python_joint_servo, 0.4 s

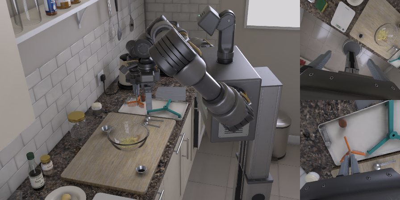R joints 107 73 -124 91 -71 4 -140, 432 -587 118, 1 0 -100, -93 38 -1, 7. L joints 142 24 -94 122 -77 49 -168, 363 137 464, 0 0 -100, 0 -100 0, 110. Torso joints 877. Base. Camera 367 1242 1063, -1 -88 -48, -100 3 -5
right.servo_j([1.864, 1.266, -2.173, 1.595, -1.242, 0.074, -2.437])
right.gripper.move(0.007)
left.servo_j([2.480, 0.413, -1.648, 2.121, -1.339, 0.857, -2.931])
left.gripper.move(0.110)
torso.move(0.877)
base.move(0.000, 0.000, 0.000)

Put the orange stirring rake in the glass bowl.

right.servo_j([1.916, 1.191, -2.063, 1.823, -1.375, 0.083, -1.951])
right.gripper.move(0.000)
left.servo_j([2.479, 0.412, -1.649, 2.120, -1.339, 0.857, -2.931])
